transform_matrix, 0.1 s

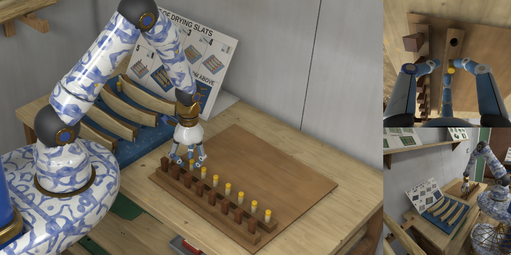R 440 -89 71, 2 -1 -100, 91 -41 2, 32, tips 0 -24 146, 21 12 147, -21 12 147. Base. Camera -571 -1032 1240, 59 54 -60, 69 -73 2
matrix: 0.414 0.910 0.021 0.440 0.910 -0.414 -0.011 -0.089 -0.001 0.024 -1.000 0.071; gripper: 0.032; thumb: 0.000 -0.024 0.146; index: 0.021 0.012 0.147; middle: -0.021 0.012 0.147
base: 0.000 0.000 0.000

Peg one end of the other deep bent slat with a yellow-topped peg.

matrix: 0.413 0.910 0.023 0.440 0.911 -0.413 -0.011 -0.089 -0.001 0.025 -1.000 0.068
